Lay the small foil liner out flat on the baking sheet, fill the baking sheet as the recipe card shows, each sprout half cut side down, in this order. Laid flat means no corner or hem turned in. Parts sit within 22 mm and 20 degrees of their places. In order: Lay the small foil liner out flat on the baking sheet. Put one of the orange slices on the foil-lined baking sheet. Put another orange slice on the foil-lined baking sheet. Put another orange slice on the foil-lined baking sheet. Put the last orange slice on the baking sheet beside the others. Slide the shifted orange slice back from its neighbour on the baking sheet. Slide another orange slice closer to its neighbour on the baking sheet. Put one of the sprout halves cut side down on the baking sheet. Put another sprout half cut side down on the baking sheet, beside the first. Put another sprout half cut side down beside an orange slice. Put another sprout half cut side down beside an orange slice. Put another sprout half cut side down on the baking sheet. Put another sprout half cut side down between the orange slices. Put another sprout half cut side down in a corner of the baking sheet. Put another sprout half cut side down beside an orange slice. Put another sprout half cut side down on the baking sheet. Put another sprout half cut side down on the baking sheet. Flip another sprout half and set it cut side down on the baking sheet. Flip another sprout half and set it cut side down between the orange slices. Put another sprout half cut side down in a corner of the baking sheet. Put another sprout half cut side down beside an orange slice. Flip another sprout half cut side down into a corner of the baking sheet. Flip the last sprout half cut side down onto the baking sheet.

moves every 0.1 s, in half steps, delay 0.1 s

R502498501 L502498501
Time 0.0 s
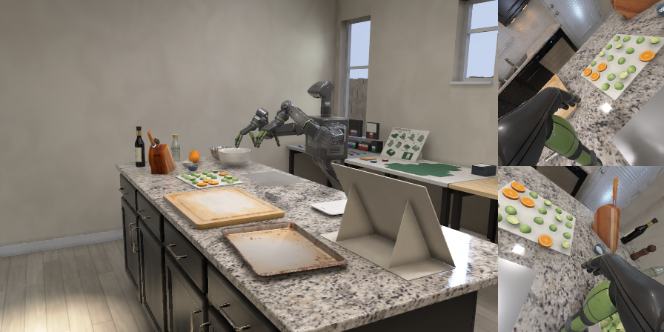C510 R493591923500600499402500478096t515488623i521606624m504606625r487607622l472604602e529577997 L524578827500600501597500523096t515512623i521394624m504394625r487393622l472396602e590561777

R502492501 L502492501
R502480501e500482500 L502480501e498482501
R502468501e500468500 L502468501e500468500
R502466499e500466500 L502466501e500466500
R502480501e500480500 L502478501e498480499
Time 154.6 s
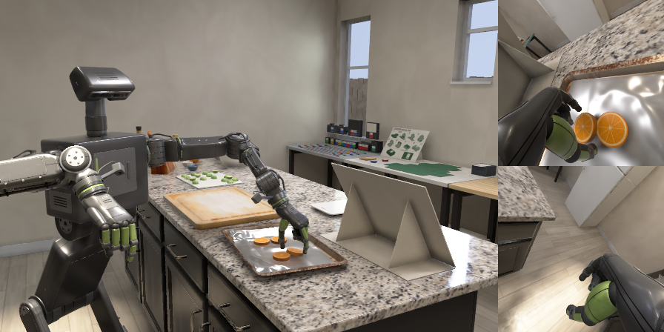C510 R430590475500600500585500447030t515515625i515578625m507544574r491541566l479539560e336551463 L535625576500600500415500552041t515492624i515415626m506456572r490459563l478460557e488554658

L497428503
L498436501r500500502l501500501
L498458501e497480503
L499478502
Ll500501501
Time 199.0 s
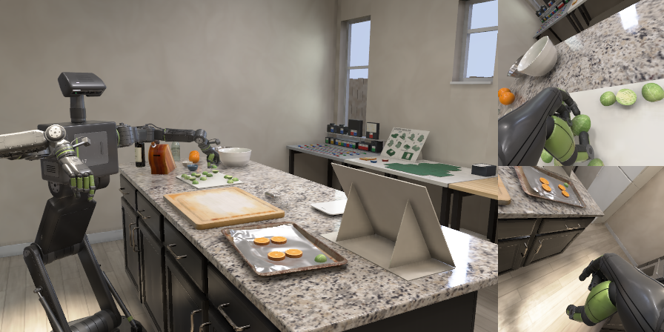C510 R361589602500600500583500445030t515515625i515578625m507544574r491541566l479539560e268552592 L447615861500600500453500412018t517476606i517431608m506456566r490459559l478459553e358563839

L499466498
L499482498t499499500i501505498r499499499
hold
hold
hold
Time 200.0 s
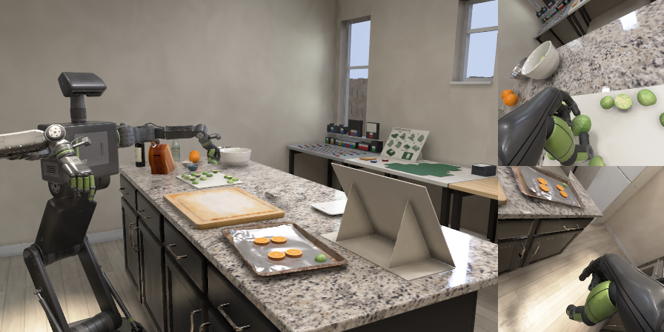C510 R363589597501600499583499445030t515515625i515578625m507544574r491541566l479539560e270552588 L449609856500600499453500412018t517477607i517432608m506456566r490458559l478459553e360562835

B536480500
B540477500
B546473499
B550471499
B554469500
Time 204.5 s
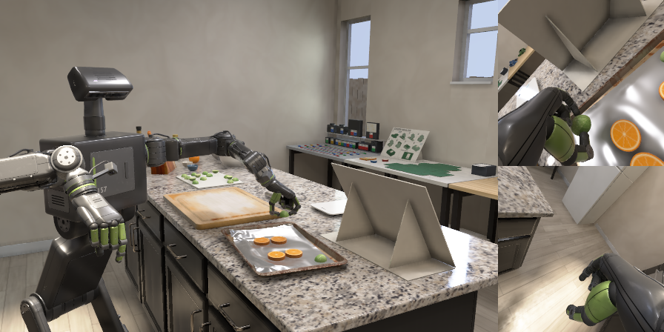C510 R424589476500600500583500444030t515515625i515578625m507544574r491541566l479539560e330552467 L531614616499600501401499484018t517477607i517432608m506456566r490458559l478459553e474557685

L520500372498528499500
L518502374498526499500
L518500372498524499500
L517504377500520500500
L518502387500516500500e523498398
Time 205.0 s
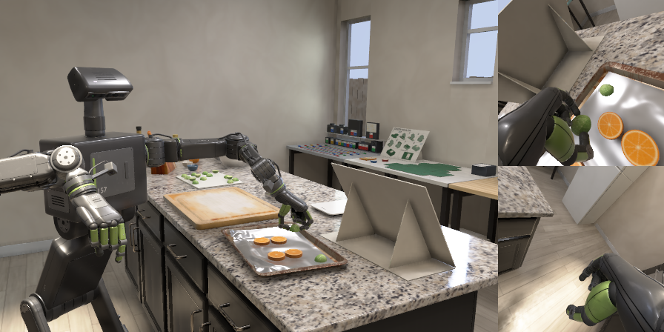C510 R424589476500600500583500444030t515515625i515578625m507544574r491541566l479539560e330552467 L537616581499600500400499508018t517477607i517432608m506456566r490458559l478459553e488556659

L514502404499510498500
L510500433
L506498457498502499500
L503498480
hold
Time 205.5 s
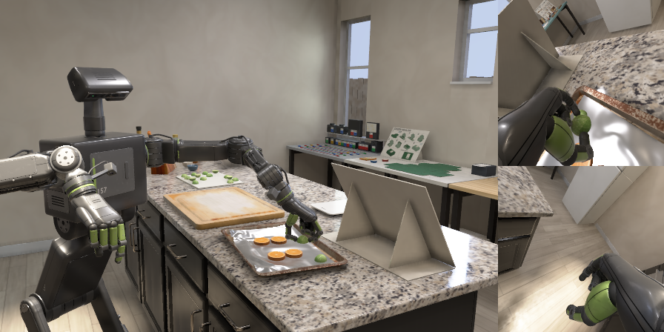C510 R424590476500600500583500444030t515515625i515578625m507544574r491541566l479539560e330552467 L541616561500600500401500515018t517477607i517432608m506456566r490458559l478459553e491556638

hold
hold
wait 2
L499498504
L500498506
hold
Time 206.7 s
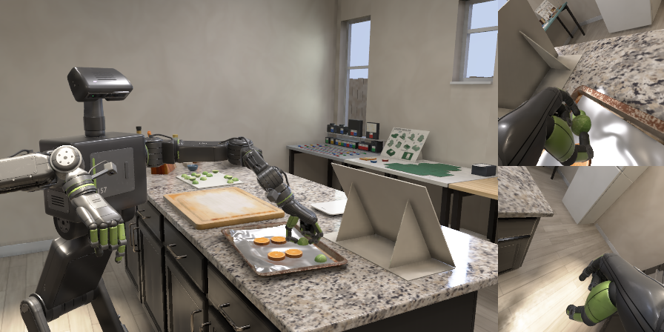C510 R424590476500600500583500444030t515515625i515578625m507544574r491541566l479539560e330552467 L541619561500600500401500515018t517477607i517432608m506456566r490458559l478459553e492557638

L500558500
L501548502
L501532502t499499499i500504498
L498514501t499500500i500501500e500502492
Lt500501500i500499500
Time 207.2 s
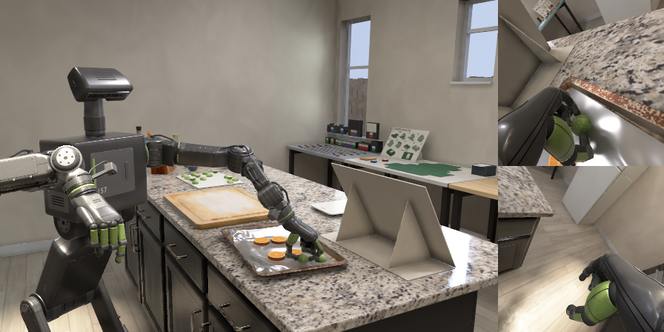C510 R424590476500600500583500444030t515515625i515578625m507544574r491541566l479539560e330552467 L541632560500600500401500515018t517477607i517432608m506456566r490458559l478459553e491564635

Lt500503500i500496500
Lt499506501i499494500
Lt499505500i499494500m500501503r500501503l500500502
Lm500501505r500502503
Lt500500499m500500506r501502504l501502503
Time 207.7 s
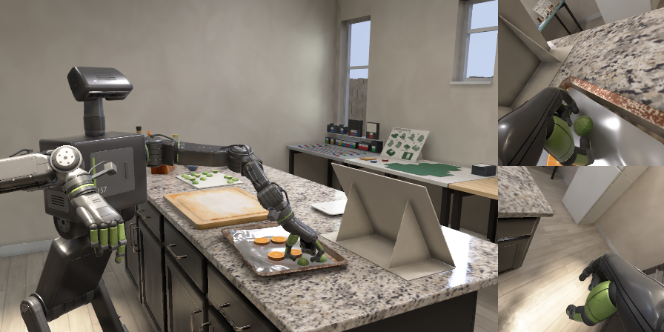C510 R424590476500600500583500444030t515515625i515578625m507544574r491541566l479539560e329552467 L541632560500600500401500515027t516483607i516425608m506457569r490459561l478459555e491563635

L499496502m500500505r500501503l501502503
L499482502r500500502
L499462502r500500502l500500502
L499440502r500500502l500500502
L497428503
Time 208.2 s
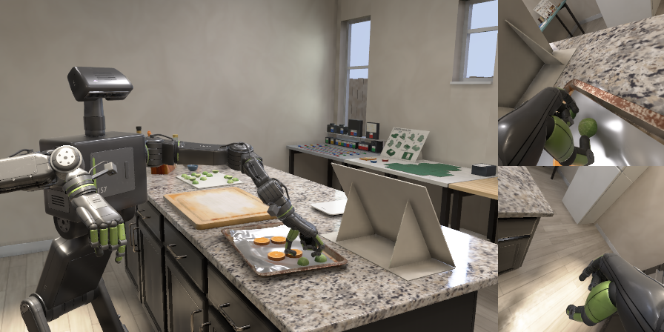C510 R424590476500600500583500444030t515515625i515578625m507544574r491541566l479539560e329552467 L541627560500600500401500515026t516482607i516425608m506457574r490460564l478461558e491561636

L497426503r500499501
L496434501r500499501e499468502
L499452502
L499466502
L499482502
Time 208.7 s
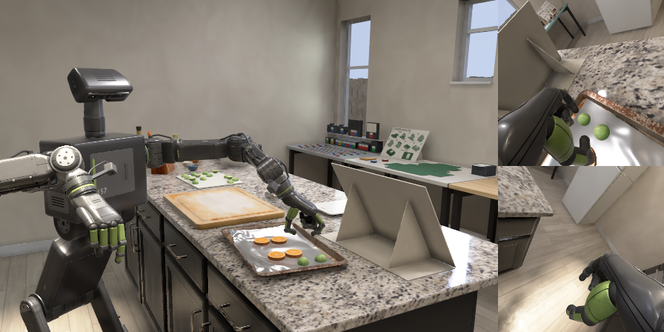C510 R423590476500600500583500444030t515515625i515578625m507544574r491541566l479539560e330552467 L541611560500600500401500515026t516482607i516425608m506457574r490460566l478461559e491554637

hold
L501498502
hold
hold
B497502500
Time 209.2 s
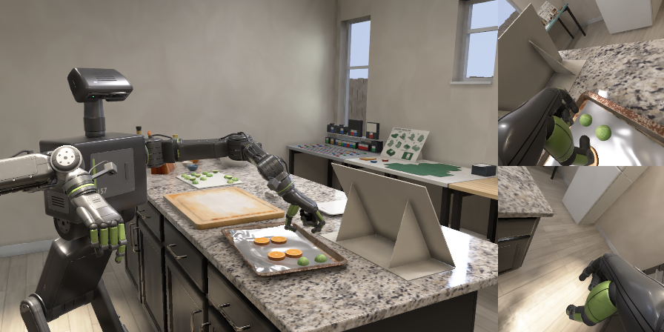C510 R424590476500600500583500444030t515515625i515578625m507544574r491541566l479539560e330552467 L541609560500600500401500515026t516482607i516425608m506457574r490460566l478461559e491553637

B491506500
B483510500
B476514500
B470517500
B464521500
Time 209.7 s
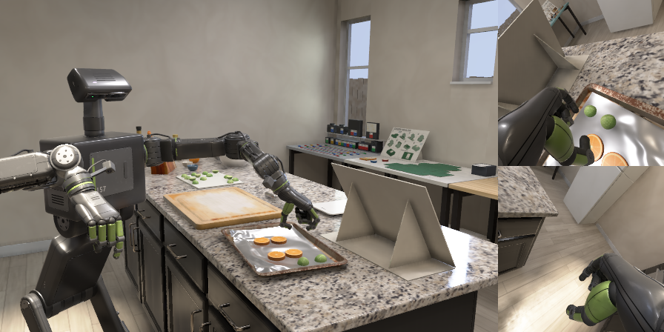C510 R420590484500600500583500444030t515515625i515578625m507544574r491541566l479539560e326552474 L537609569500600501401500515026t516482607i516425608m506457574r490460566l478461559e488553645

B459524500
B454527500
L499500502 B449530500
B445532500
B443534500
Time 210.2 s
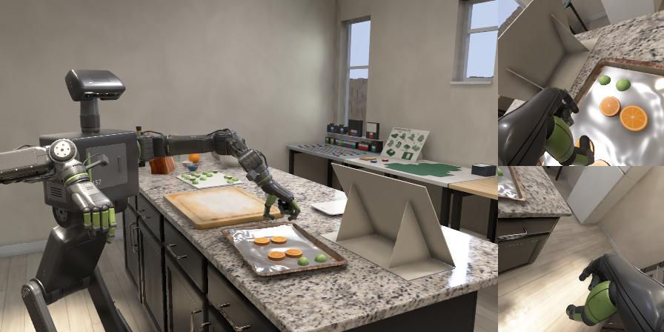C510 R407590509500600500583500444030t515515625i515578625m507544574r491541566l479539560e314552498 L525609594500600501401500515026t516482607i516425608m506457574r490460566l478461559e476553669

B440535500
B439536499
B439536499
B439536500
B439535500
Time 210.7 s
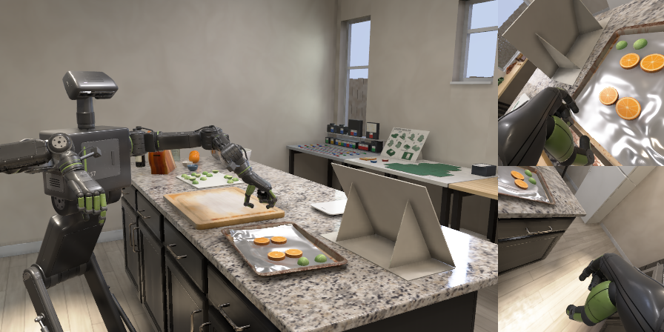C510 R390589544500600500583500444030t515515625i515578625m507544574r491541566l479539560e298552532 L508609628500600500401500515026t516482607i516425608m506457574r490460566l478461559e460553702

B441534500
B444533500
B448531500
B452529500
B456526500
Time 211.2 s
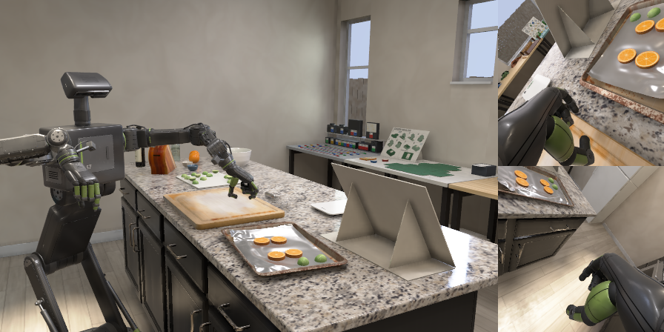C510 R375589576500600500583500444030t515515625i515578625m507544574r491541566l479539560e282552564 L492609660500600500401500515026t516482607i516425608m506457574r490460566l478461559e444553734

B461523500
B468519500
B474515500
B480511500
B487508500
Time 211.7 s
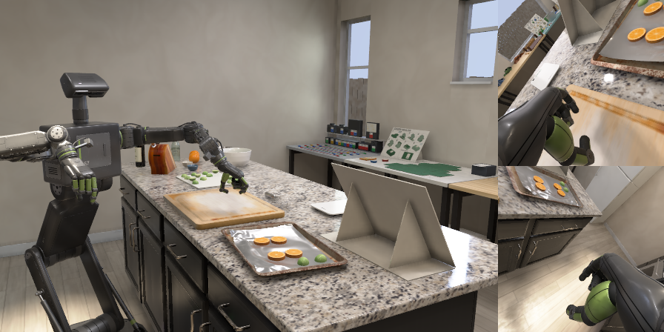C510 R366589595500600500583500444030t515515625i515578625m507544574r491541566l479539560e272552585 L483609680500600500401500515026t516482607i516425608m506457574r490460566l478461559e434553755

B494504500
hold
hold
hold
hold
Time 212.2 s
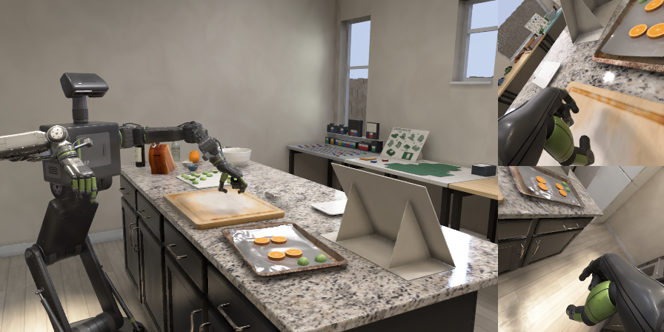C510 R365590597500600500583500444030t515515625i515578625m507544574r491541566l479539560e271552589 L482610681500600501401500515026t516482607i516425608m506457574r490460566l478461559e433553759

hold
hold
hold
hold
hold
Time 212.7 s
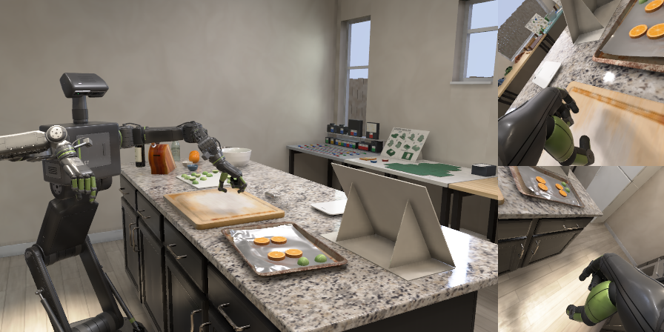C510 R364589597500600500583500444030t515515625i515578625m507544574r491541566l479539560e270552589 L482609682500600500401500515026t516482607i516425608m506457574r490460566l478461559e432553759

L497500528500498500500t500501500i500498500
L494500560500494500500t500502500
L492502596500490500500
L491504621500486500500t500501500
L491506636500482500500e474500605
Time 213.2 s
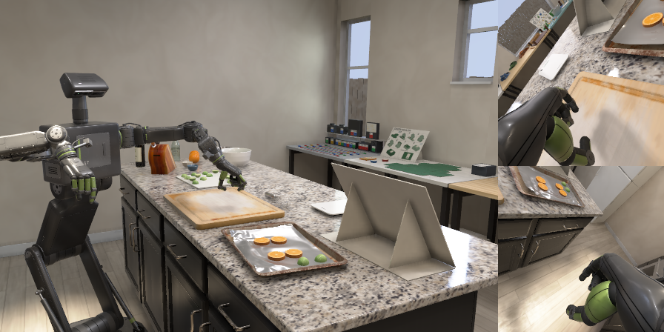C510 R364590597500600500583500444030t515515625i515578625m507544574r491541566l479539560e270552589 L481610696500600501400500510029t516484607i516423608m506457574r490460566l478461559e431553769

L491506636500480500500
L489506636500480500500
L489506636500478500500
L488506634501478502500
L488506634501476502500
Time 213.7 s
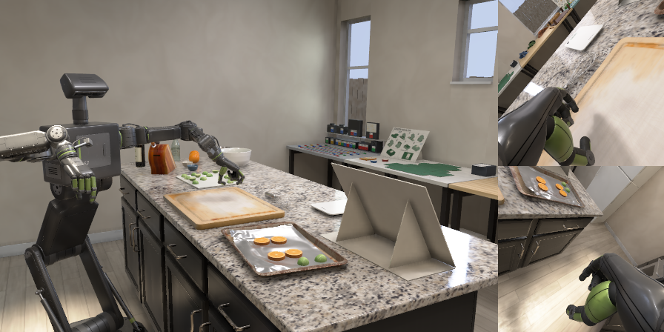C510 R364589597500600500583500444030t515515625i515578625m507544574r491541566l479539560e271553589 L478612737500600500401500488029t516484607i516423608m506457574r490460566l478461559e417556803

L488506634500476500500
L489506636500476500500
L488506634501474502500
L488506634501474502500
L490506634500476500500
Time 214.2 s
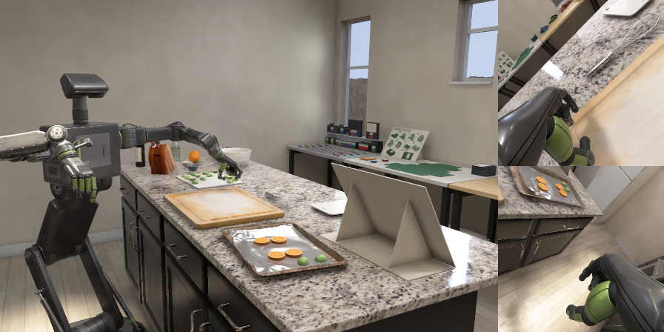C510 R364589598500600500583500444030t515515625i515578625m507544574r491541566l479539560e271553589 L475614770500600500405500468029t516484607i516423608m506457574r490460566l478461559e402559819

L490504634500474500500
L488504634502474499500
Re502500499 L488506632502476499500e441512527
L486506635500478500500
L488506632500478500500
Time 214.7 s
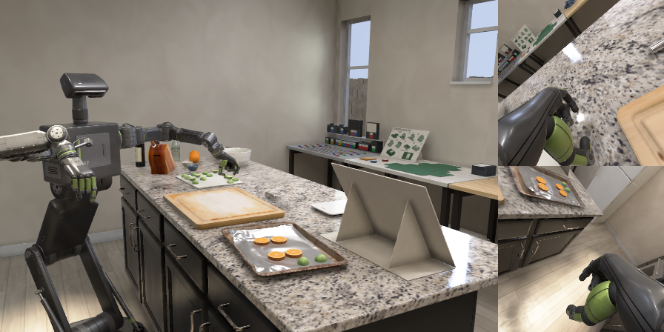C510 R365589598500600500583500444030t515515625i515578625m507544574r491541566l479539560e271553589 L472616807500600500415500447029t516484607i516423608m506457574r490460566l478461559e384560829

L488506634500478500500
L490504632500480500500
L488504634500480500500e479510506
L489504630502482499500
L490506617502486499500
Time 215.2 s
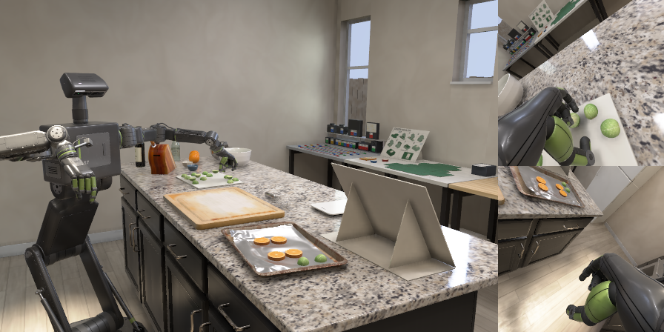C510 R364589598500600500583500444030t515515625i515578625m507544574r491541566l479539560e271553589 L469618844499600499427499432029t516484607i516423608m506457574r490460566l478461559e375562833

L492508598501492498500
L494512568501496498500
L497516540
L498510515
L499500502
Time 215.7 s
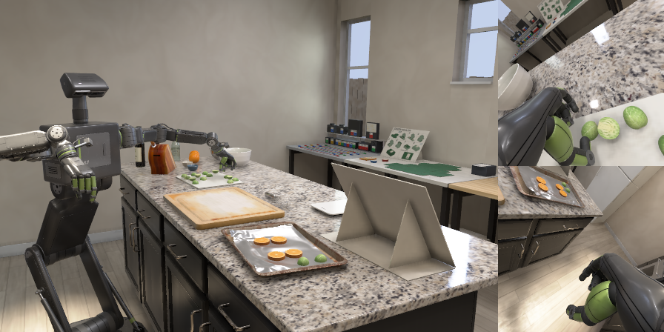C510 R364589598500600500583500444030t515515625i515578625m507544574r491541566l479539560e271553589 L467622864500600500431500428029t516484607i516423608m506457574r490460566l478461559e375562832

hold
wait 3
L499498496
L498498494
hold
hold
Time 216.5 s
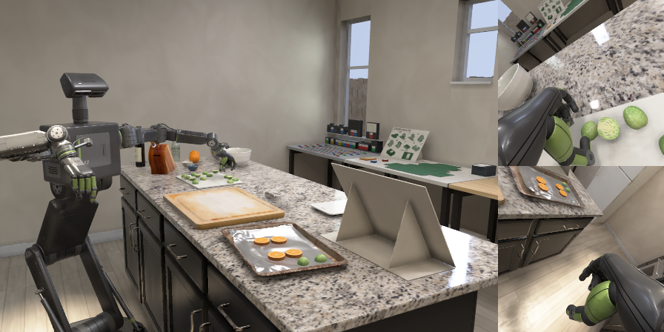C510 R364589598500600500583500444030t515515625i515578625m507544574r491541566l479539560e271553589 L467622864500600500431500428029t516484607i516423608m506457574r490460566l478461559e375562832

hold
L496510499
L492524502
L492532502
L496536499
L498532499
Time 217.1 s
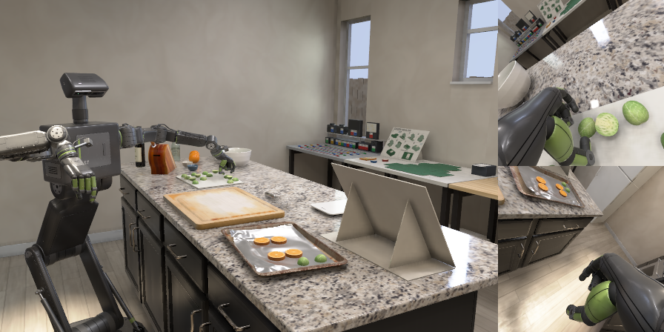C510 R364589598500600500583500444030t515515625i515578625m507544574r491541566l479539560e271553589 L466627864500600500431500428029t516484607i516423608m506457574r490460566l478461559e375563832

L498520499
L498508499
hold
hold
Lt501495500i501506500
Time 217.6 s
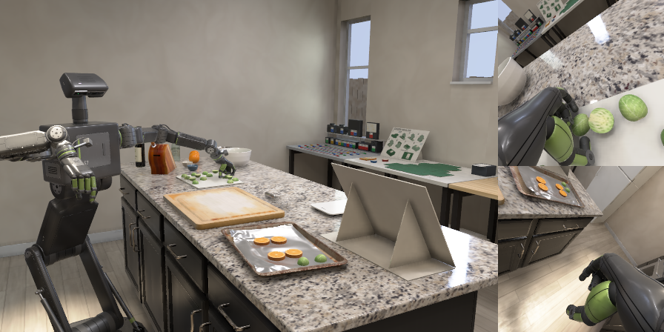C510 R364589598500600500583500444030t515515625i515578625m507544574r491541566l479539560e271553589 L466632864501600500431500428029t516483607i516422607m506457574r490460566l478461559e376563832

Lt501488500i501512501
hold
Lt501491500i501512501
Lt500502500i500501500
Lt500503498i501502498m500500498r500500498l501499498
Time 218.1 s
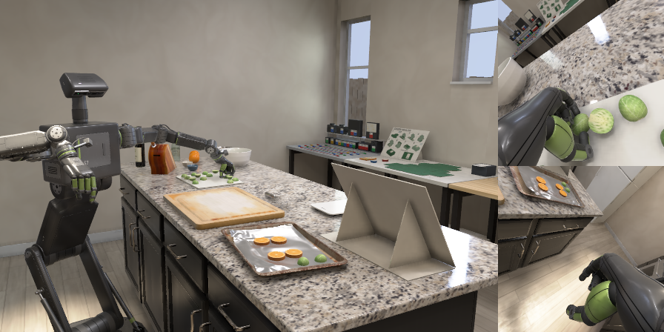C510 R364589598500600500583500444030t515515625i515578625m507544574r491541566l479539560e271553589 L466631864501600500431501428017t516476608i517431609m506457574r490460566l478461559e376563832

Lm500500497r500500497
Lt500498499i500504499m500500497l501500497
Lm500500497r500500497l500500498
hold
Lm500500497r500500497l500500498
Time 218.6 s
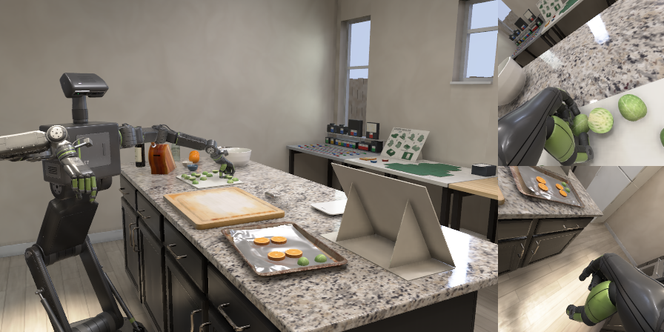C510 R364589598500600500583500444030t515515625i515578625m507544574r491541566l479539560e271553589 L466632864500600500431500428017t516477606i517432607m506456570r490460562l479461556e376563832

L500498500
L500484500
L498466501t501499499m500499498r500499498l500499499
L498440499e487504504
L497422497
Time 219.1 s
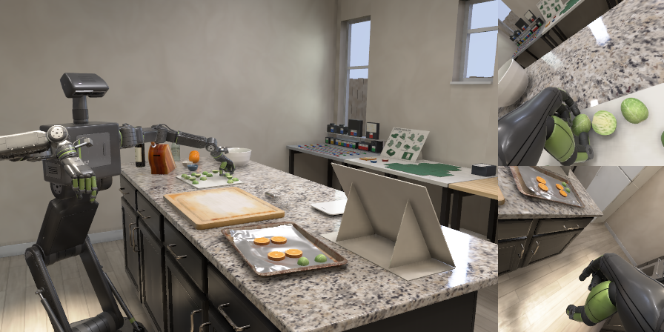C510 R365589598500600500583500444030t515515625i515578625m507544574r491541566l479539560e271553589 L466627864500600500431500428017t517477607i517433607m506456567r490459560l479460554e375562832

L497422497t500497499i501504499
L496436499
L499452498
L500466500
L499480498
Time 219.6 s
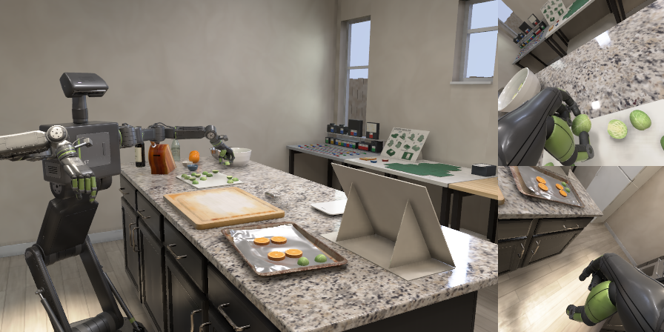C510 R364589598500600500583500444030t515515625i515578625m507544574r491541566l479539560e271552589 L466611864500600500431500428017t517476607i518432608m506455566r490459559l478460554e373562833

L498492499
hold
hold
hold
B503498500
B510495500
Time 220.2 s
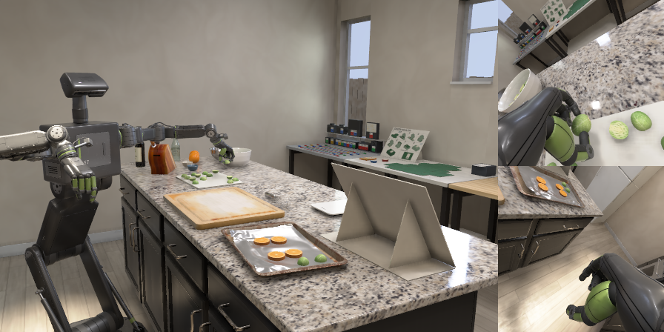C510 R364589598500600500583500444030t515515625i515578625m507544574r491541566l479539560e271552589 L466609864500600500431500428017t517476607i518432608m506455566r490459559l478460554e373561833

B517490500
B524486500
B530483500
B536480500
B541476501
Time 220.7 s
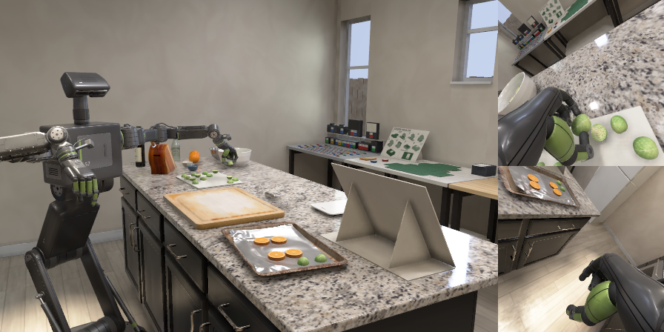C510 R370589585500600500583500444030t515515625i515578625m507544574r491541566l479539560e276552578 L472609852500600500431500428017t517476607i518432608m506455566r490459559l478460554e378561823

B547473501
B551471500
B554470500
B557468500
B560466501
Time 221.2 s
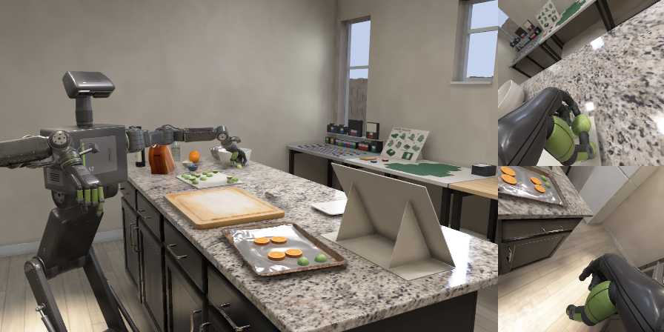C510 R385589558500600500583500444030t515515625i515578625m507544574r491541566l479539560e289552552 L486609824500600500431500427017t517476607i518432608m506455566r490459559l478460554e391561796

B562465501
B562465500
B562464500
B561465500
B560466501
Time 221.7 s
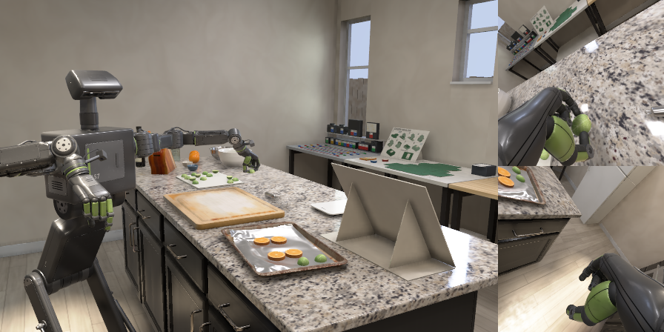C510 R402589523500600500583500445030t515515625i515578625m507544574r491541566l479539560e307552518 L503609790500600500431500427017t517476607i518432608m506455566r490459559l478460554e408561762

B557468500
B553470500
B550472500
B545475501
B539478501
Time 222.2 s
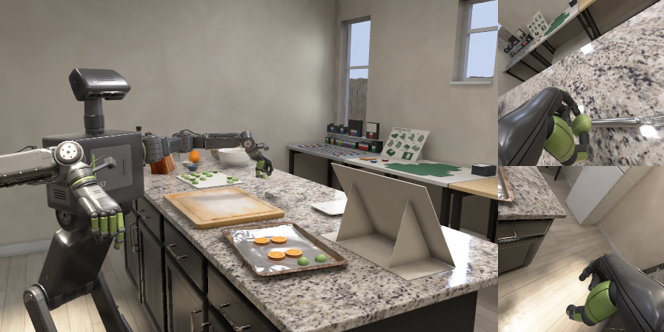C510 R418590493500600500583500445030t515515625i515578625m507544574r491541566l479539560e323552487 L519609760500600500431500427017t517476607i518432608m506455566r490459559l478460554e424561731

B534480500
B528484500
B522488500
B515492500
B508495500
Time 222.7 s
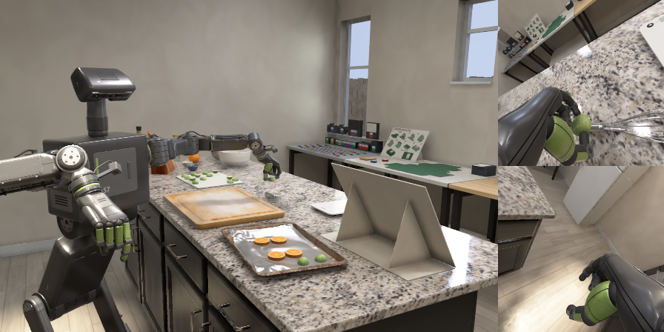C510 R427590476500600500583500445030t515515625i515578625m507544574r491541566l479539560e333552467 L527609743500600500432500427017t517476607i518432608m506455566r490459559l478460554e434561712

hold
hold
hold
hold
hold
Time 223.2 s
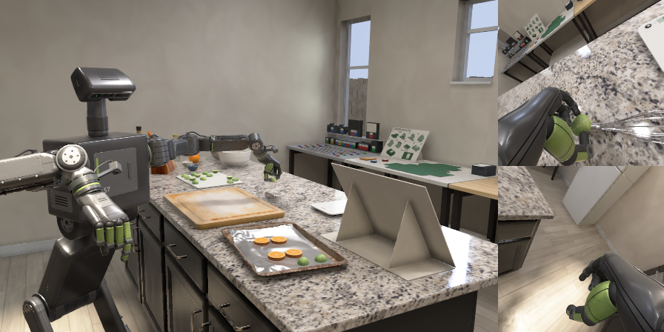C510 R427589476500600500583500445030t515515625i515578625m507544574r491541566l479539560e333552467 L527610744500600500432500427017t517476607i518432608m506455566r490459559l478460554e434561711

hold
hold
hold
hold
L499498473500502500500
